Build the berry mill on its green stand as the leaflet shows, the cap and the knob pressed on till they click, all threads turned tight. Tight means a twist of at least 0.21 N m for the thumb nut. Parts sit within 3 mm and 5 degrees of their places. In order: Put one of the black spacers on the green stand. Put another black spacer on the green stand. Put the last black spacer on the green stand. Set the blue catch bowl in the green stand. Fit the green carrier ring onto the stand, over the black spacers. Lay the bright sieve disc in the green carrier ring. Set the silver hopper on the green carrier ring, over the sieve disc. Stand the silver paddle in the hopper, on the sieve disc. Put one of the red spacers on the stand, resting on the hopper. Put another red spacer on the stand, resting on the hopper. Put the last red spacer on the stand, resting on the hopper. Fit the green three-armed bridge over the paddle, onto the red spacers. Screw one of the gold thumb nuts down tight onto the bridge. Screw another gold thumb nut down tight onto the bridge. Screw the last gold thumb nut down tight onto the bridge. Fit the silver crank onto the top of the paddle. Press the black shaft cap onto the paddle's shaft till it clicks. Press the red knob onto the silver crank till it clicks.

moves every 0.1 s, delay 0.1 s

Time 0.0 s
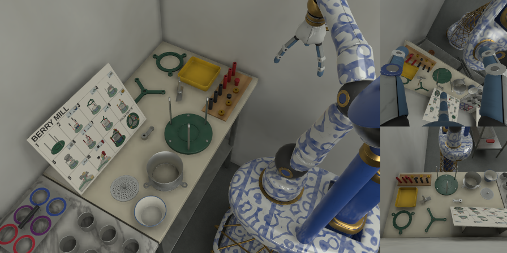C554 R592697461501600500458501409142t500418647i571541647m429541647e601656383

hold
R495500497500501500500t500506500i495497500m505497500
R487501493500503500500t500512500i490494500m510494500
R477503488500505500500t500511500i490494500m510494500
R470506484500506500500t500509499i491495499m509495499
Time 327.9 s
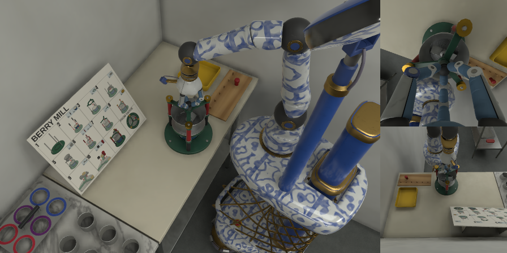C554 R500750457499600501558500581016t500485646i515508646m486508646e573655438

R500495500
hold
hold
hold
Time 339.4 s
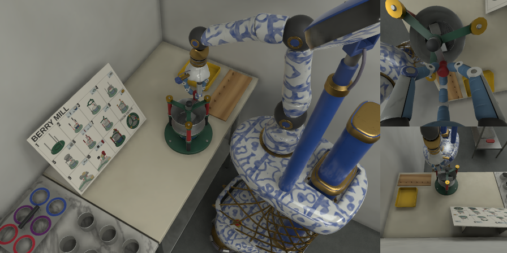C554 R507751469496600492481507598018t500482646i514508646m485508646e576655441

Rt500515493i481489489m520489488
R500504499
R500501499501500499500
R499499499502500498500
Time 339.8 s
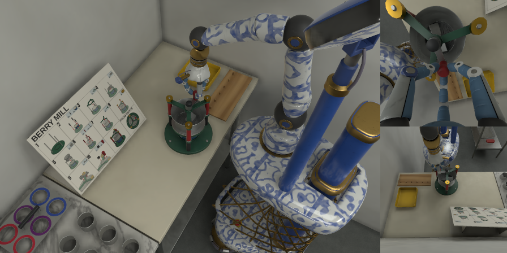C554 R507750469497600493481507598018t500482646i514509646m486508646e576655440

R499496499503500498500
R499494499503500499500
R500494499502500499500t500513494i483490490m517490490
R501496500501500499500t500511495i486492492m514492492
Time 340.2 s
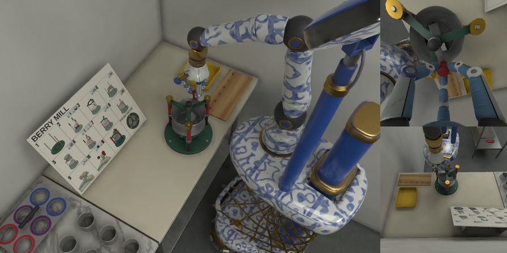C554 R506748469499600496481504598018t500482646i515508646m486508646e576655440

R500498500
Rt500513494i484492491m516491491
Rt500515493i482491490m518490490
Rt500516492i480490488m520489488
R500502501
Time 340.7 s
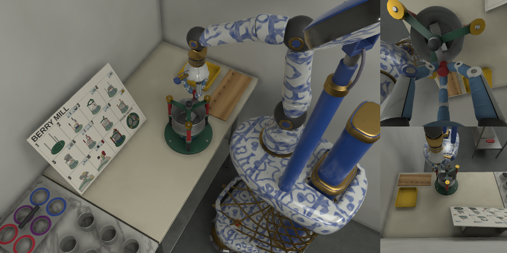C554 R506748468499600496481503598018t500481646i515508646m486508646e576655440

R500504501500499500500
R500503500m519489488
R500501500
hold
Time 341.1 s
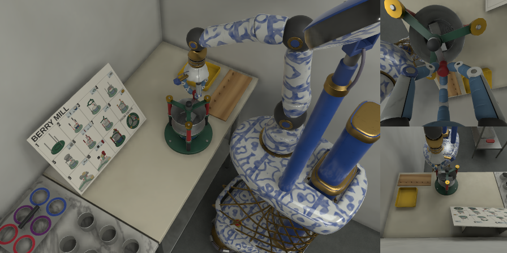C554 R506749469499600496480503598018t500482646i515508646m486508646e576655440

hold
Rt500508497i490494495m510494495
Rt500500501i499500500m501500500
Rt500499500i501500500m499500500
Rt500499500i501501500m499501500
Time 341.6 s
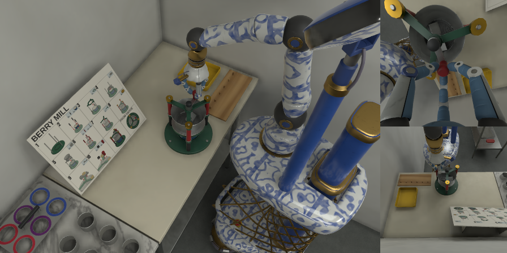C554 R506749469499600496480504598022t500480647i516509647m484509647e576655440

Rt500498499i501501499m499501499
Rt500497499i502501499m498501499
Rt500492500i507504500m492504500
Rt500494500m493504500
hold
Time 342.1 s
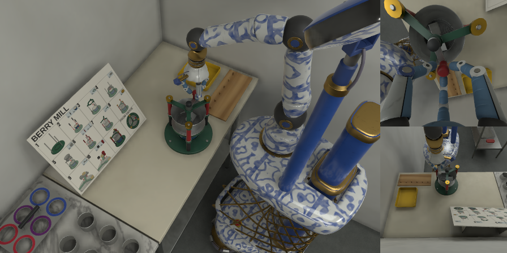C554 R506749469499600496480503598035t500473646i521512646m478512646e576655440

Rm498501500
hold
hold
R500491500t500494500i506503500m494504500
R501480500t500488500i511506500m489506500
